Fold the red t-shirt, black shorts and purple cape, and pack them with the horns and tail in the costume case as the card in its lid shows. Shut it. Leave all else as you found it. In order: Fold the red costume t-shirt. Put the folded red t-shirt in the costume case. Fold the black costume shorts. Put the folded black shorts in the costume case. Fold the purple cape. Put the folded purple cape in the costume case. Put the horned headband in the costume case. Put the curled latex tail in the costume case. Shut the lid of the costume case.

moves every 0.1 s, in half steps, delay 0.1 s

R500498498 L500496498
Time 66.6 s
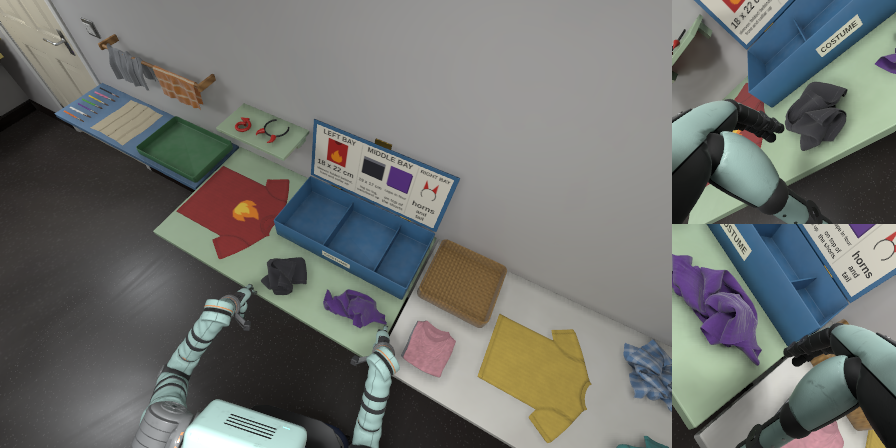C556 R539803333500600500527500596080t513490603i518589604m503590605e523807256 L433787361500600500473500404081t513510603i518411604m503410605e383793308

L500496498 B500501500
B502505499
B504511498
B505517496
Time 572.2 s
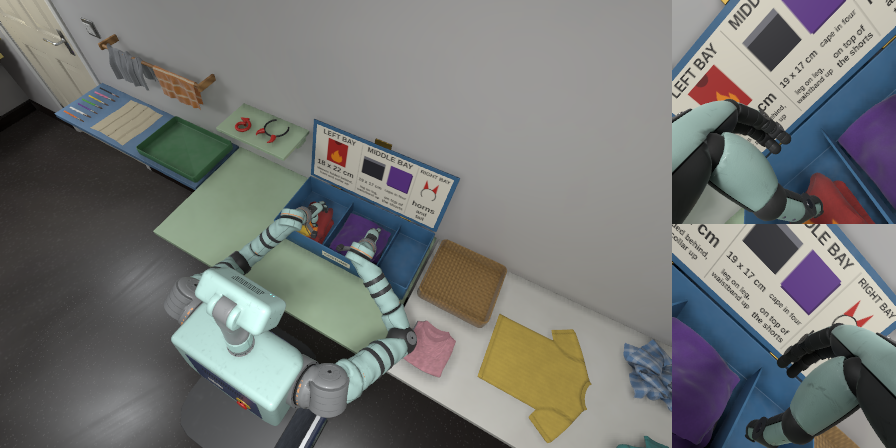C556 R536786421510596527550471582054t512506604i518573605m503573605e554781331 L490786449519596521451528418054t513494604i518428605m503427605e416799406

R495444458509502487500 L457444483516498497500e483498509
R495446458509502487500 L457446481516498497500
R497456464509502489500 L463456483512498497500
R496468472507502492500 L473468486508498499500
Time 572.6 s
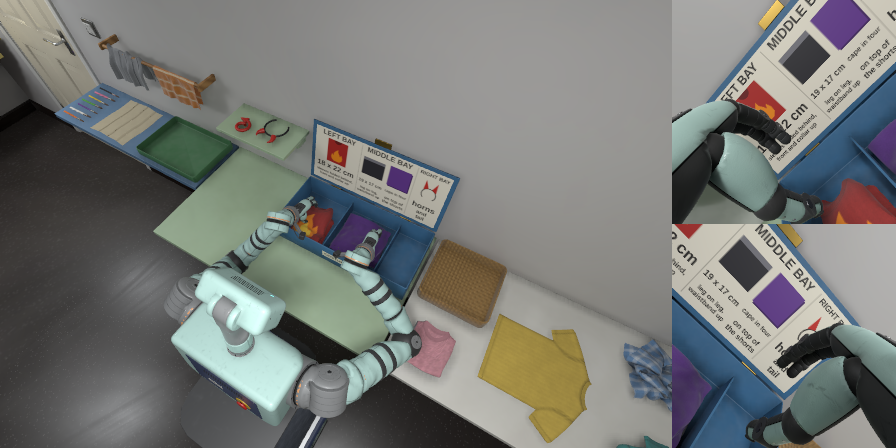C556 R536774412520592535548460578054t512506604i518573605m503573605e557779328 L481774445522592533453539421054t513494604i518428605m503427605e413799407

R497482484 L484482493
L496492498502500500500
hold
hold
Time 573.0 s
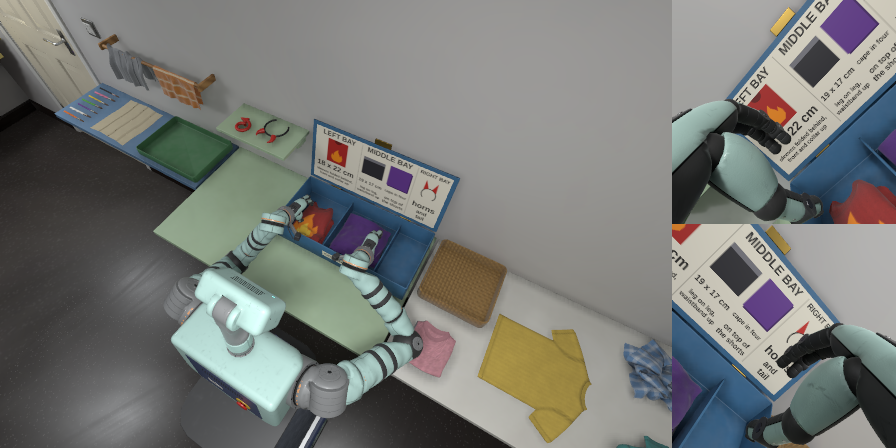C556 R536771409522590536547457577054t512506604i518573605m503573605e558779327 L478771444522591536453542422054t513494604i518428605m503427605e413799407

R502486506i500499500 L506486504
R505474514t501501500i499500500 L513474509t500498500i500501500
R510462525i500498500m500499500 L523462516m500501500
R514452533t500502500i500498500m500497500 L532452522t500498500i500502500m500502500
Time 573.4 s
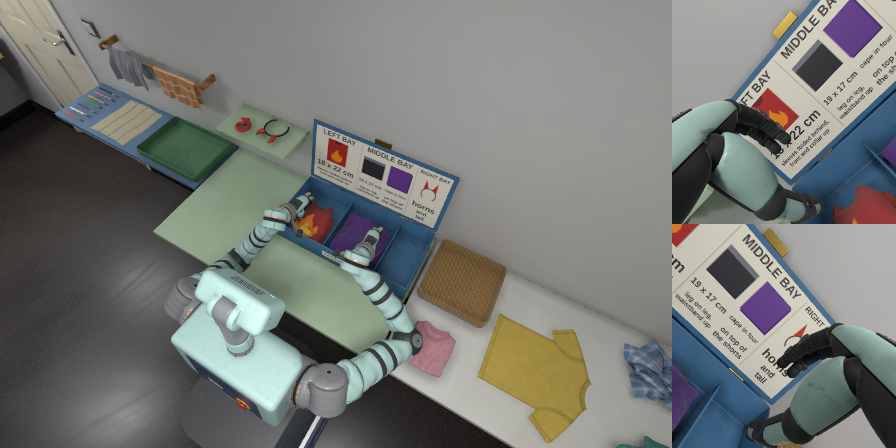C556 R538766413522591536547458577053t513507604i517572605m503573605e557776330 L481766447522591536453542422053t513493604i518428605m503428605e417795410

R513446535500498500500t500505500i500498500m500498500e498456528 L534450523t500495500i500503500
R513446535t500502500i500498500m500498500e498456526 L532448522t500498500i500502500m500502500
R513448535t500504500i500497500m500498500 L532446522t500496500i500502500
R514448533t500509499i500494499m500496499 L532448522t500499500m500503500
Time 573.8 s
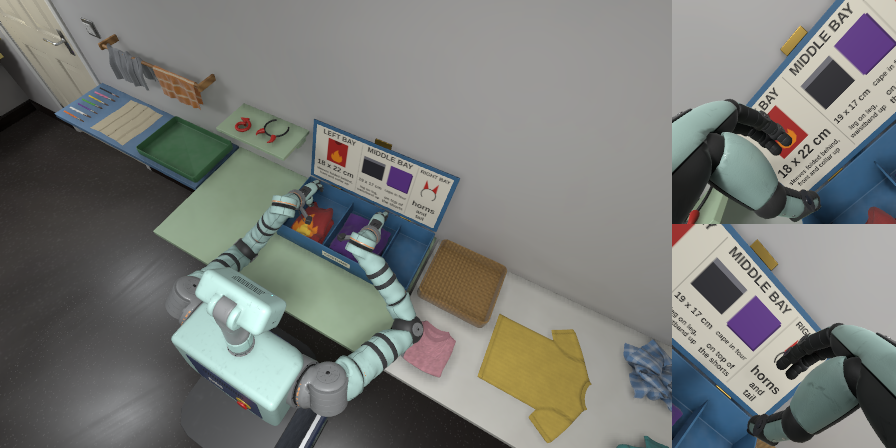C556 R541757421522591536547458578048t513509604i518570605m503570606e557768335 L488757452521591535453541422048t513490604i518430605m503430605e423787413

R514446533t500501500i500499500m500499500 L532448522t500496500i500503500m500501500
R514448533i500499500m500499500 L532448522t500500501i500501500m500502500
R510458527i500501500 L525458518t500501500
R507470517 L517470511t500501500
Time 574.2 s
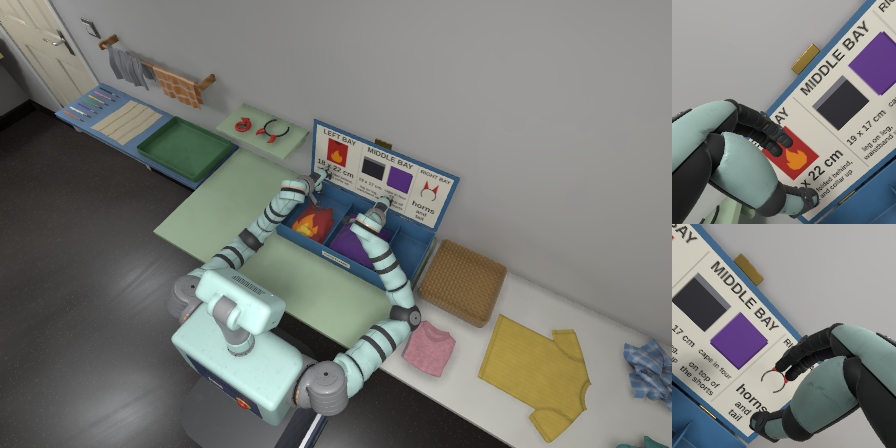C556 R544746429522591536547458578043t513512604i518567605m503568605e554759341 L496746458521591535453541422044t513488605i518432605m503431605e430775416

R501482508 L508482505
R500492500
hold
hold
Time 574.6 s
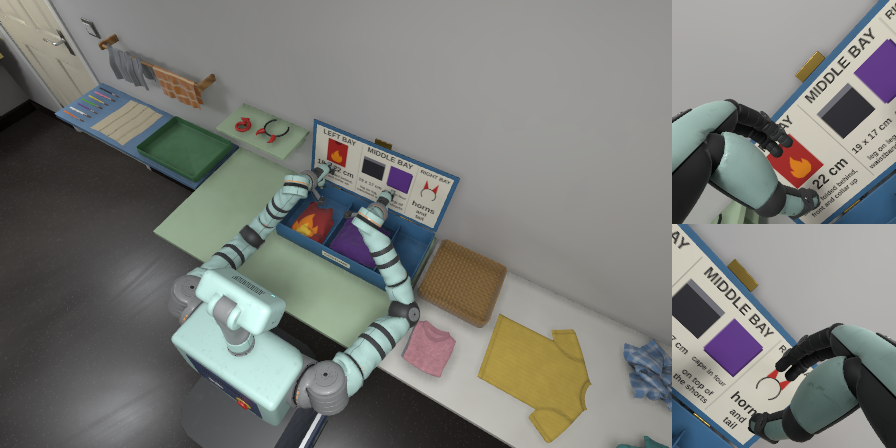C556 R545743430522591536547458578044t513511604i518567605m503568605e553757343 L498744459522591536453542422044t513489605i518432605m503432605e432771417

hold
B500504500
B500511500
L494496500 B500519500
B500527501
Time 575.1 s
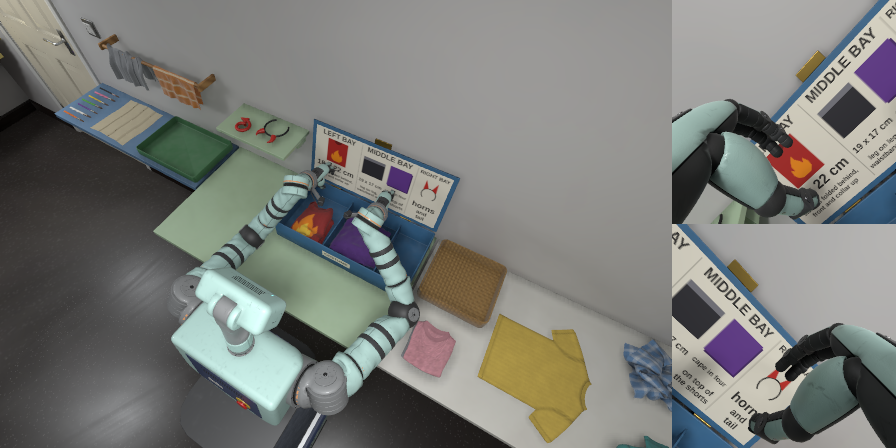C556 R544744431521591536547458578044t513511604i518567605m503568605e551757344 L497743459521591536453542422044t513489605i518432605m503432605e430771418

B500534501
B500541501
B500547501
B499553501
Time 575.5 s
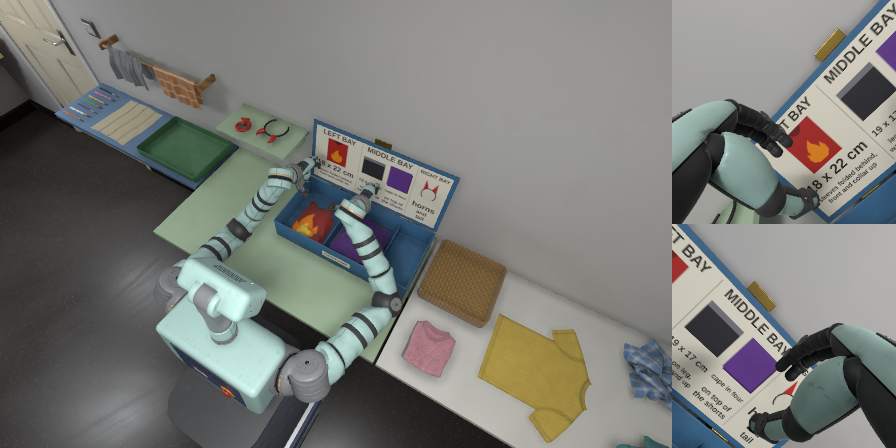C556 R531744439522591536546458578044t513511604i518567605m503568605e539756352 L483743468521591536454542422044t513489605i518432605m503432605e417771425

B499557501
B500561501
B500565501
B500568501
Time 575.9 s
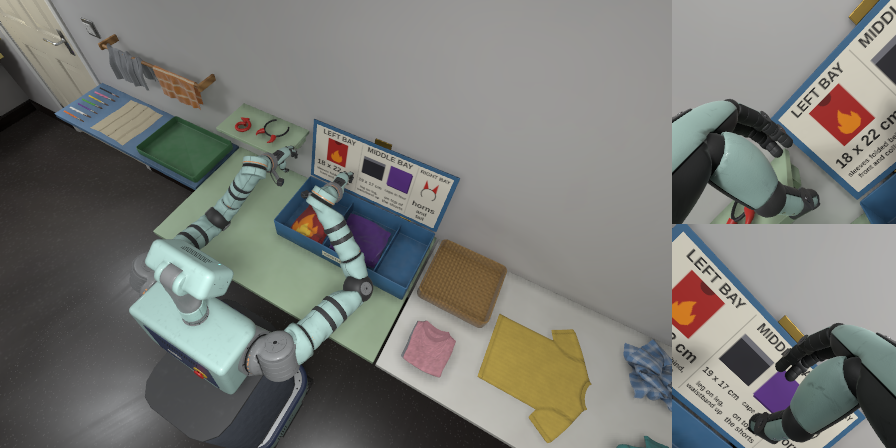C556 R509743452522591537546458578044t513511604i518567605m503568605e517757365 L461743480521591536454542422044t513489605i518432605m503432605e395771438

B500569502
B499569502
B499569501
B500568501
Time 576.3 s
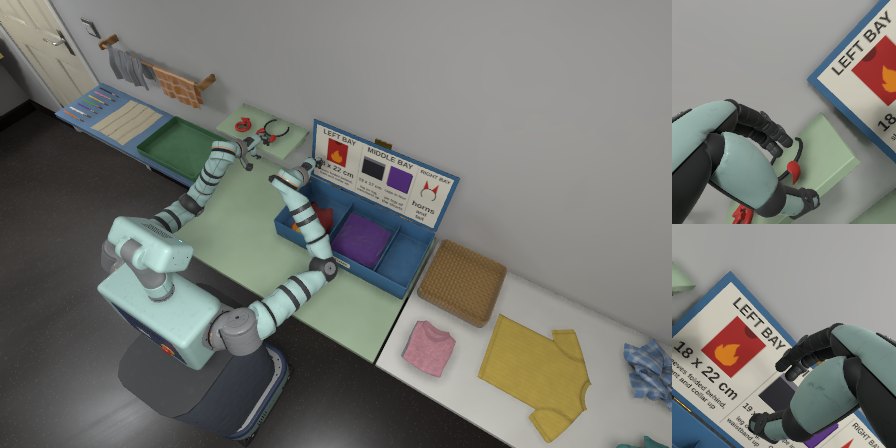C556 R482744469522591536546458578044t513511604i518567605m503568605e491757381 L434744497521591536454542422044t513489605i518432605m503432605e368770454

B500566502
B499563502
B499559501
B500555501
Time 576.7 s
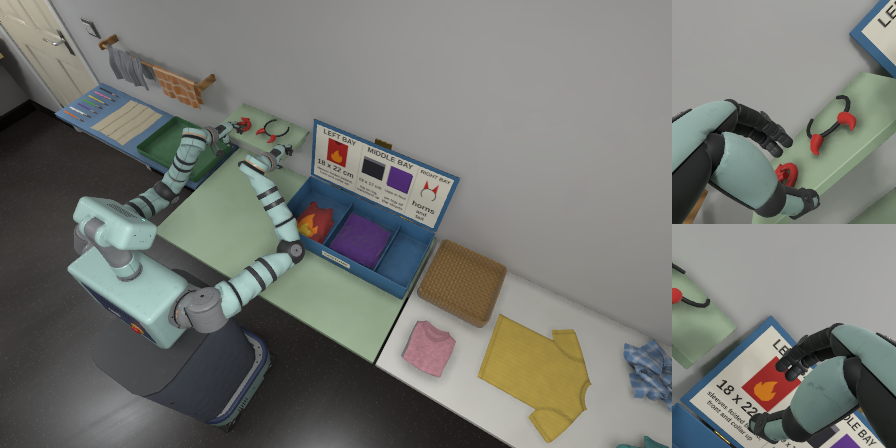C556 R452744486522591536545458578044t513511604i518567605m503568605e459757399 L405744514521591536455542421044t513489605i518432605m503432605e337770472

B500550501
B500543501
B500537501
B500530500
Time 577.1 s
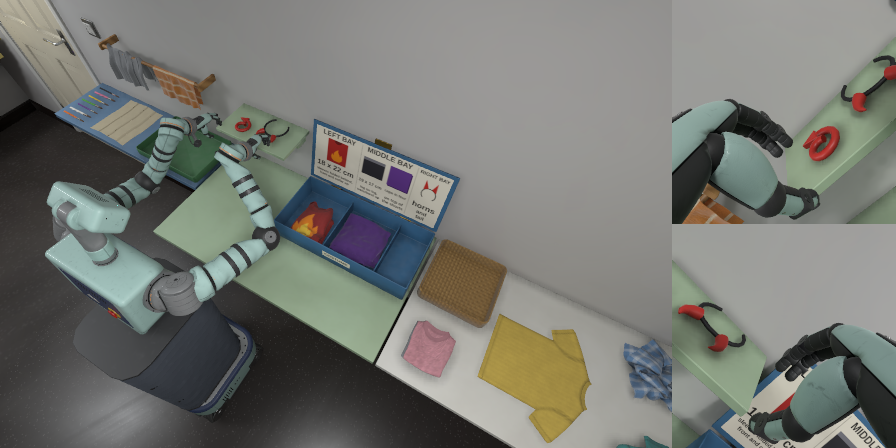C556 R435743496522591536545458579044t513511604i518567605m503568605e446757408 L387744524521591536455542421044t513489605i518432605m503432605e323770480

B500522500
B500514500
B500507500
hold
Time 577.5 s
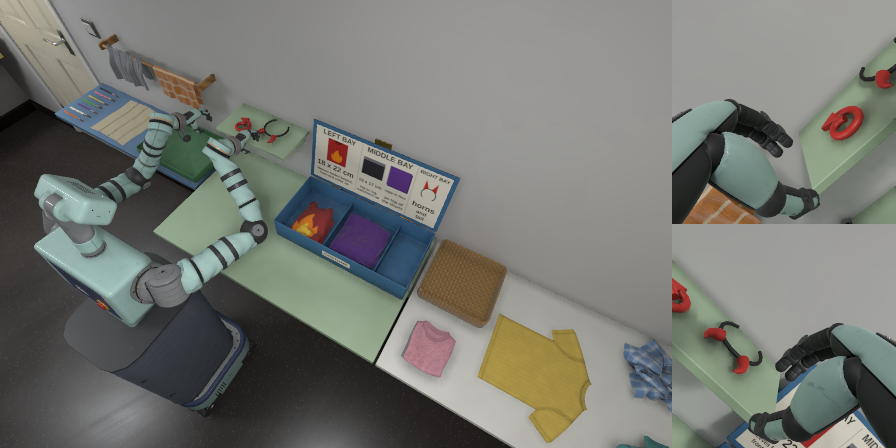C556 R426743502521591536545458579044t513511604i518567605m503568605e436757413 L378744529521591536455542421044t513489605i518432605m503432605e313770485

hold
hold
hold
R494496500
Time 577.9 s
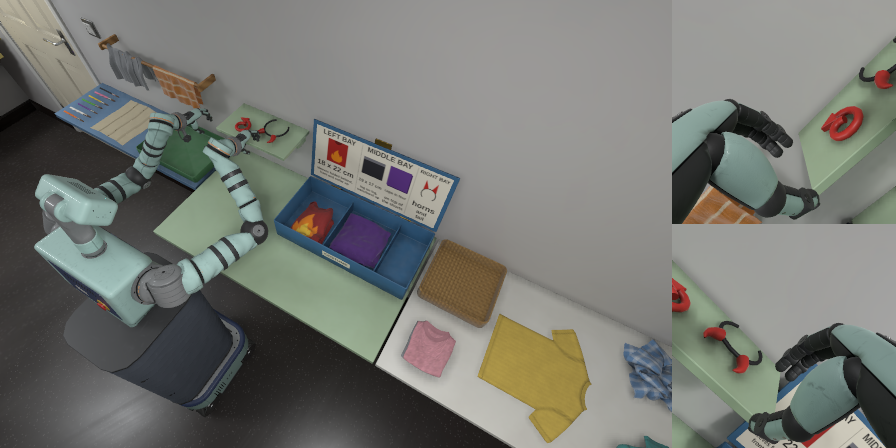C556 R427744501521591537545458579044t513511604i518567605m503568605e436757414 L379743529521591536455542421044t513489605i518432605m503432605e313770485

hold
hold
hold
hold
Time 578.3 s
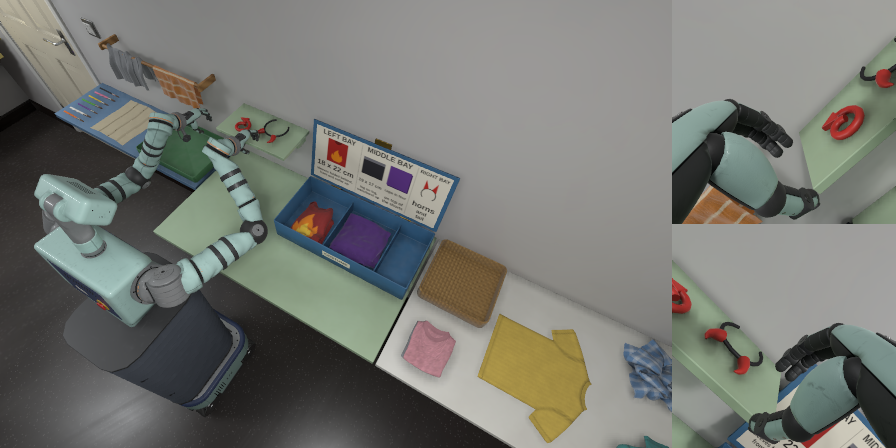C556 R426743501521591537545458579044t513511604i518567605m503568605e436757414 L379743529521591536455542421044t513489605i518432605m503432605e313770485

B501506499
B503520498
B506534497
B507539496
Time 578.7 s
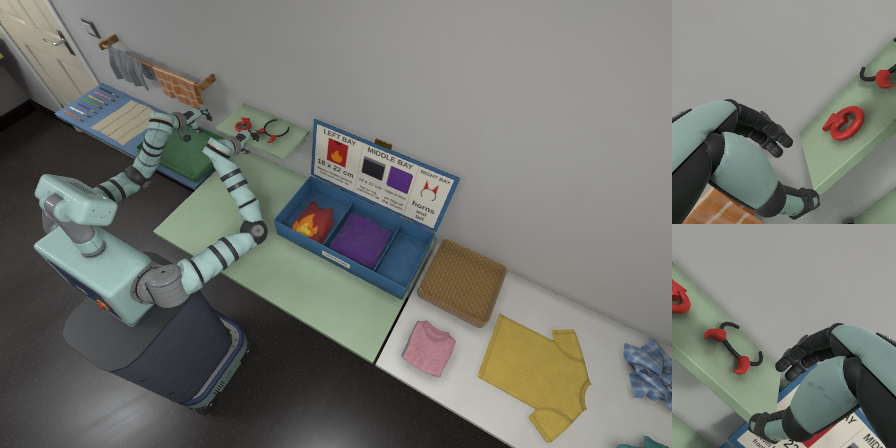C556 R426744502521591537546458578044t513511604i518567605m503568605e433757416 L378743529520591537454542422044t513489605i518432605m503432605e310770488

B506535497
B503522498
hold
hold
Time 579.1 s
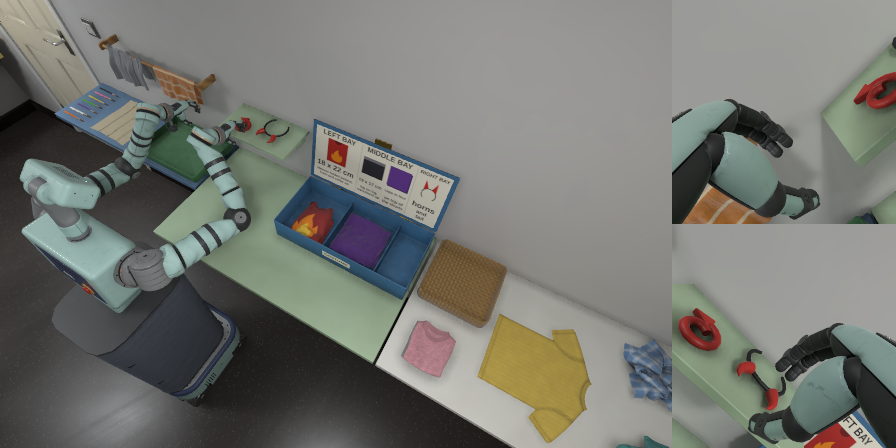C556 R411744515523591536546458578044t513511604i518567605m503568605e422757424 L364744543522591535454542421044t513489605i518432605m503432605e300771497

hold
hold
hold
hold
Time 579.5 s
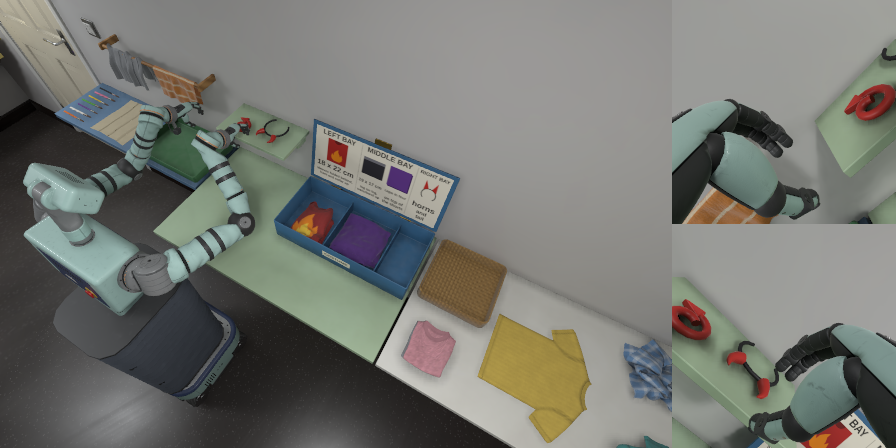C556 R416744510521591537546458578044t513511604i518567605m503568605e423757424 L369743538521591536453542422044t513489605i518432605m503432605e301770497

hold
hold
hold
hold
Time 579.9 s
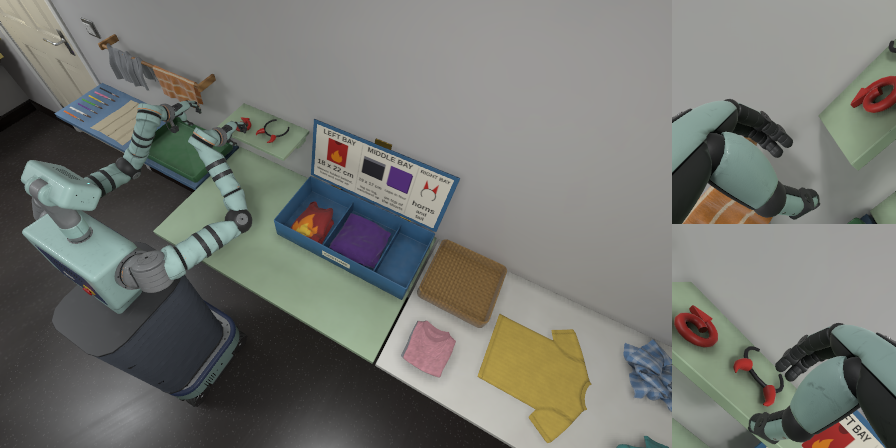C556 R414743512522591536546458578044t513511604i518567605m503568605e422757424 L366743540522591536454542422044t513489605i518432605m503432605e301771497

R505498508498502500500t500501500i500499500m500499500
R512498521498504502500t500503500i500498500m500497500
R520500532498504502500t500506500i500497500m500498500
R527502536496506504500t500502500i500498500m500498500
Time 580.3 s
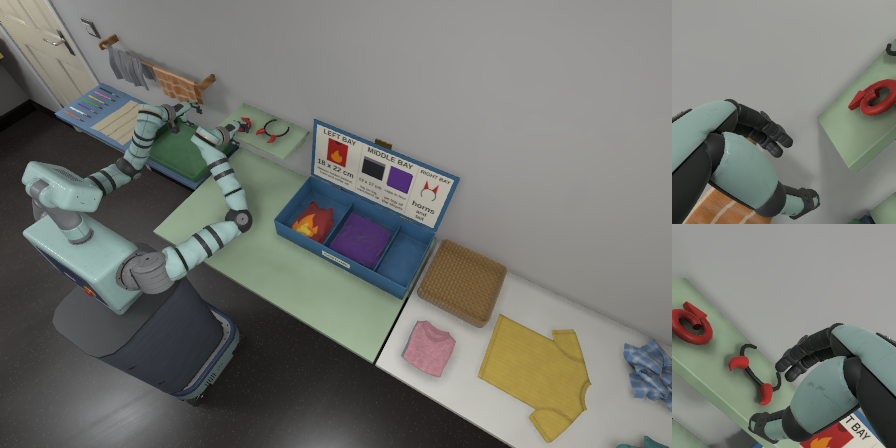C556 R416744514522591535548459578042t513512604i518567605m503567605e422755425 L367743540521591536454542422044t513489605i518432605m503432605e301770497

R531504536496506504500t500504500i500497500m500498500
R531508536496506502500t501510498i500493499m500495499
R531508536496508502500t500501500i500500501m500499500
R530510534496508504500t500506499i500496500m500497500
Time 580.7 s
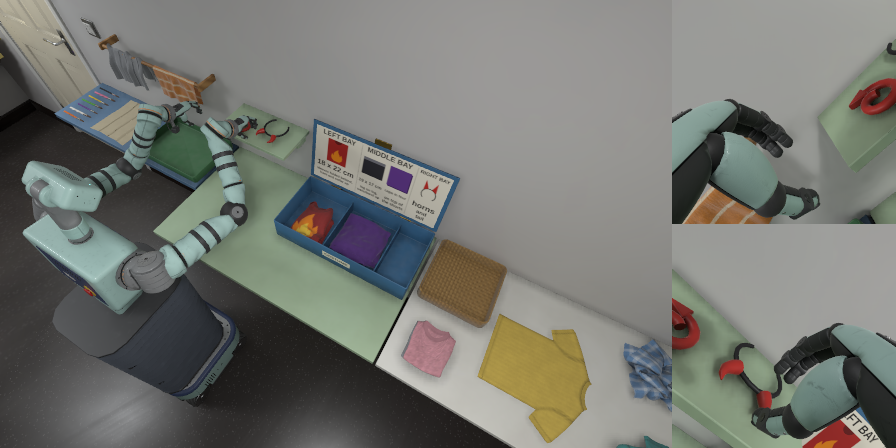C556 R423745522521593530552463577033t513517604i518563605m503564605e418752429 L367743540521591536454542422044t513489605i518432605m503432605e301770497

R528514534496506504500t499497501i500500501m500499501
R528516532496506502500t500498501m500498500
R528522530498508502500
R526528528498508504500t500499500
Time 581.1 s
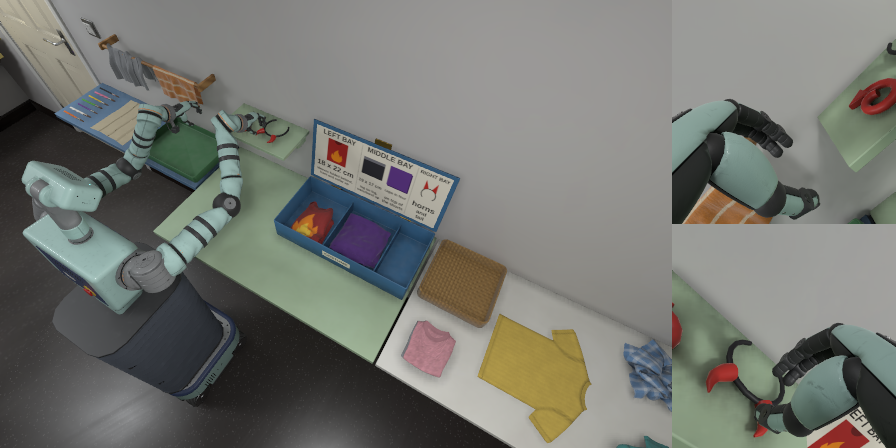C556 R430749531520595525557468576030t513519604i518561606m503562605e412747434 L367743540521591536454542422044t513489605i518432605m503432605e301771497

R520524522498506502500
R513518513498504500500
R506508502500502500500
R500500496
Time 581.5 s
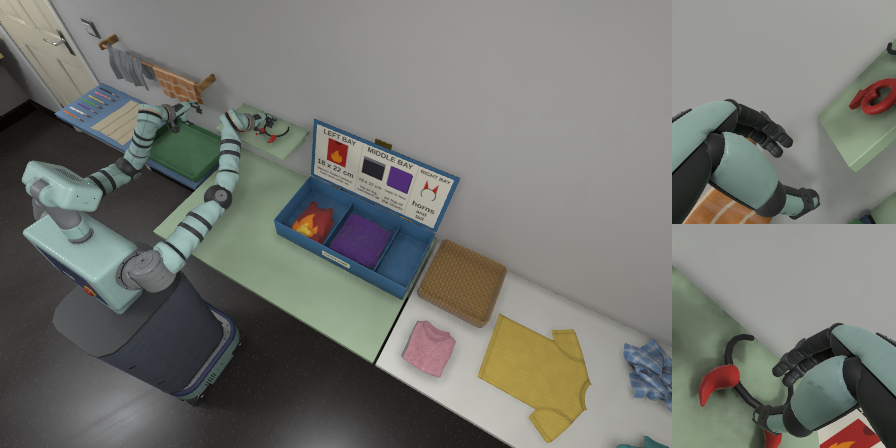C556 R434755536519596522561471573031t513518604i518561606m503561605e405743438 L367744540521591536454542422044t513489605i518432605m503432605e301771497

hold
hold
hold
R496496496
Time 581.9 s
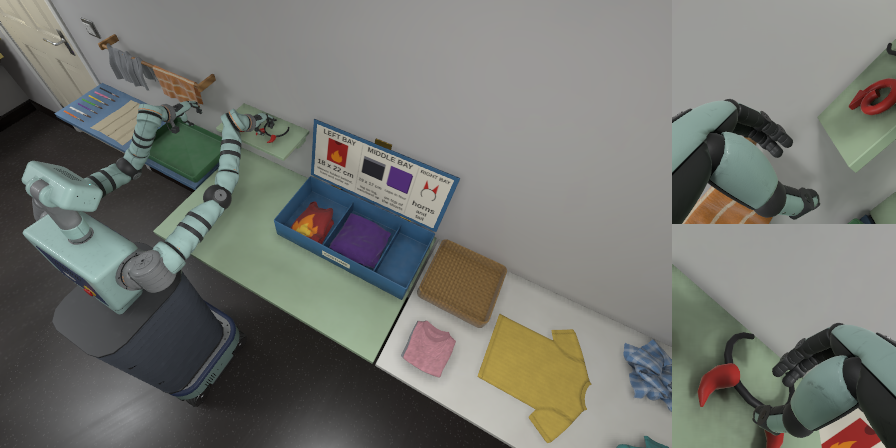C556 R435756536519596523561471573031t513518604i518561606m503561605e405743438 L367743540521591536454542422044t513489605i518432605m503432605e301771497

R494496496
hold
hold
hold
R496498494
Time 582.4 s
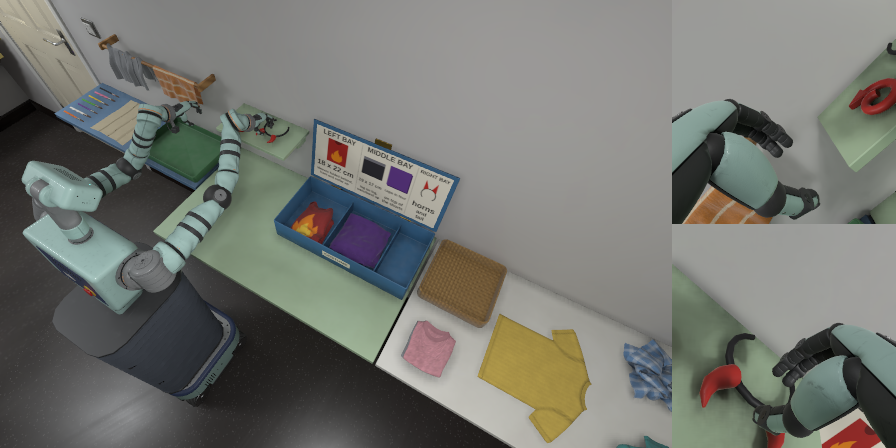C556 R434755536519596523561471573031t513518604i518561606m503561605e405743438 L367743540521591536454542422044t513489605i518432605m503432605e301771497

R496502496
R498504498
R498506498498500502500
R498508498t500501500i500499499m500499500
